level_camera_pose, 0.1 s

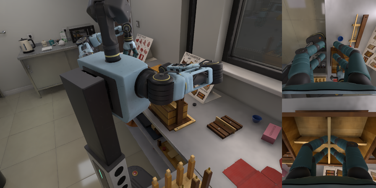R 125 624 867, 4 100 -5, -46 6 89, 0, tips 18 -7 130, 19 8 130, -19 8 130, -19 -7 130. L -108 410 1102, 0 100 0, 89 0 45, 20, tips 19 18 131, 19 -18 131, -19 -18 131, -19 18 131. Base. Camera 753, -5 54 84, 100 9 0
R531656467504600495454506589000t500500500i500500500m500500500r500500500 L473603526500600500589500545020t500500500i500500500m500500500r500500500 B500500500

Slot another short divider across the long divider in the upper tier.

R531657466502600499454502589000t500523487i500463471m500464470r500537470 Lr500501500
